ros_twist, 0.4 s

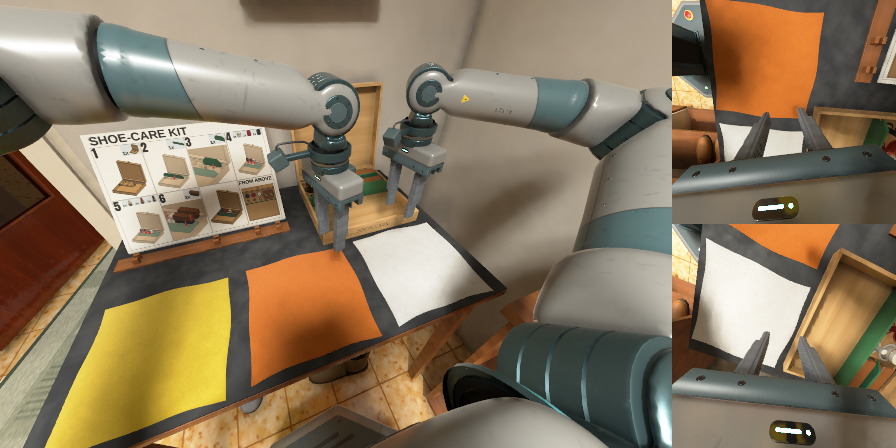R 471 -383 117, 0 0 -100, 99 13 0, 53. L 446 -180 118, 0 0 -100, 99 14 0, 51. Head -26 41. Camera 131 -39 460, 67 -33 -66, -43 -90 0

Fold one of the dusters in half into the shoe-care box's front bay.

right_twist: {linear: {x: -0.015, y: -0.011, z: 0.001}, angular: {x: 0.00, y: 0.00, z: -0.03}}
right_gripper: {position: 0.053}
left_twist: {linear: {x: -0.007, y: -0.011, z: 0.000}, angular: {x: 0.00, y: 0.00, z: -0.03}}
left_gripper: {position: 0.051}
head: {pan: 0.00, tilt: 0.00}
